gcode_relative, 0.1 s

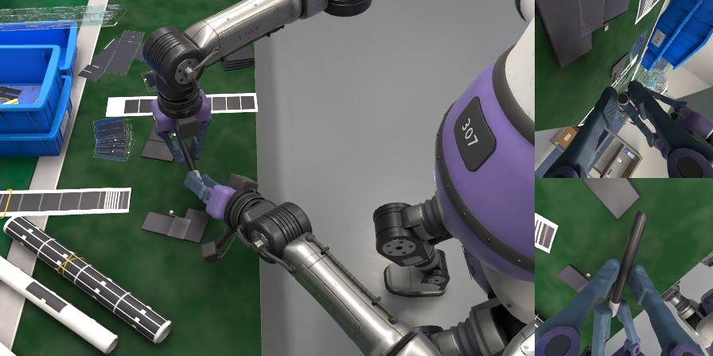R 641 -32 827, 0 0 -100, -94 -34 0, 13. L 617 32 821, 60 -70 -39, 72 26 64, 13. Camera 546 536 1504, -5 -60 -80, -100 3 4

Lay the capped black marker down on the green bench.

T1 G91 G1 X0.0 Y-0.1 Z0.0 A0.0 B0.0 C0.0 S3.3
T2 G91 G1 X0.0 Y0.0 Z0.0 A0.0 B0.0 C0.0 S3.5
